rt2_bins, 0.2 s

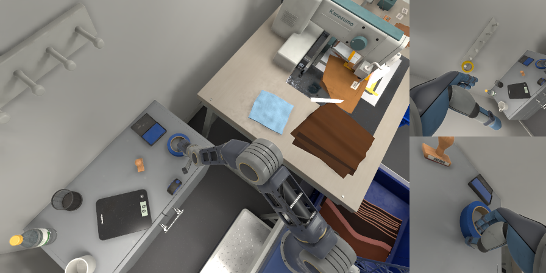R 799 -192 817, 0 0 -100, 98 -19 0, 12, tips 13 23 104, 17 48 105, 3 46 105, -11 51 102. L 568 197 1589, 0 0 -100, -100 0 0, 81, tips 13 10 103, 18 -89 104, 3 -89 105, -11 -90 102. Camera 605 51 1895, 14 -32 -94, -78 -61 9

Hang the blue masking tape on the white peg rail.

0 128 128 129 128 128 128 255 129 137 122 128 122 125 129 124 126 128 127 128 128 128 128 128 128 128 0 128 128 128 128 128 128 128 128 128 128 128 128
